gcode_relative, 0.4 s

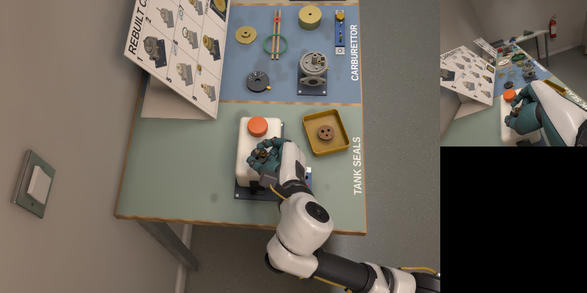R 647 -466 976, 74 -31 -60, -37 -93 1, 10, tips 16 30 125, 15 66 126, 7 44 74, -10 40 65, -22 39 59. Base. Camera 546 -106 1815, 19 -39 -90, -97 -21 -12

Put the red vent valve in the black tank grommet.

G91 G1 X-53.8 Y6.2 Z-6.2 A1.9 B7.2 C13.4 S9.3
M100 (index) 2.3 -2.1 0.1
